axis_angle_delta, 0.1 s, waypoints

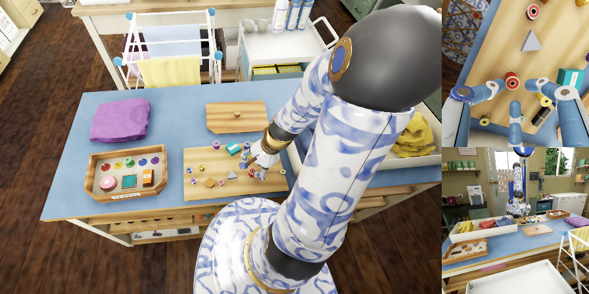R 346 -7 67, 9 15 -98, 100 -1 9, 34, tips 0 -25 147, 21 13 146, -21 12 147. Base. Camera 9 144 737, 54 -5 -84, -10 -100 0

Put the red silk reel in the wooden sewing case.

position: -0.3 0.3 -3.1; rotation: -0.01 0.01 1.00 10.2; gripper: 3.4; thumb: 0.0 0.0 0.0; index: 0.0 0.0 0.0; middle: 0.0 0.0 0.0
base: 0.0 0.0 -0.1
